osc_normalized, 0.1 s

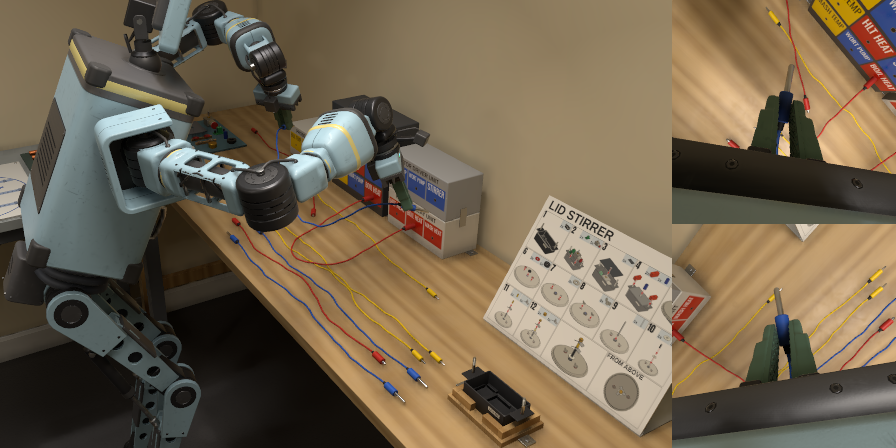R 541 -442 253, 36 -16 -92, -43 -90 -1, 12. L 467 100 251, 29 26 -92, 66 -75 0, 12. Base. Camera -172 -1726 970, 35 81 -47, 92 -39 0

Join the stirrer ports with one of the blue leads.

[0.046, 0.129, 0.013, -0.016, -0.056, 0.099, 1.00, 0.077, -0.075, 0.006, 0.026, -0.036, -0.099, 0.99, 0.000, 0.000, 0.000]
